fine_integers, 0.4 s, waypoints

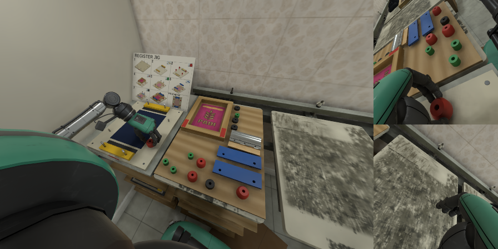R 447 -328 957, 1 -2 -100, 100 -1 1, 96, tips 15 -12 123, 21 106 124, 4 106 125, -13 107 122, -28 104 102. L 323 399 849, -1 -1 -100, -30 95 0, 30, tips 15 -24 124, 24 -70 125, 7 -70 125, -10 -43 56, -22 -42 51. Base. Head 30 38. Camera 119 72 1287, 60 38 -71, 49 -87 -4
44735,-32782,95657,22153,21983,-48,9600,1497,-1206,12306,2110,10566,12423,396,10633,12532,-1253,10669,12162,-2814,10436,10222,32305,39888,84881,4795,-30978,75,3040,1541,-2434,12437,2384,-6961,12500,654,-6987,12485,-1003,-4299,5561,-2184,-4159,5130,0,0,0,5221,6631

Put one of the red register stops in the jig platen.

44755,-32794,95647,22156,21991,-41,9600,1492,-1200,12307,2112,10562,12425,393,10631,12533,-1256,10666,12164,-2816,10434,10224,32266,39860,83871,4797,-30978,93,1537,1623,-4093,12025,2275,-6262,12404,634,-6226,12273,-1025,-4246,5581,-2115,-4076,5206,14,10,1,5222,6631
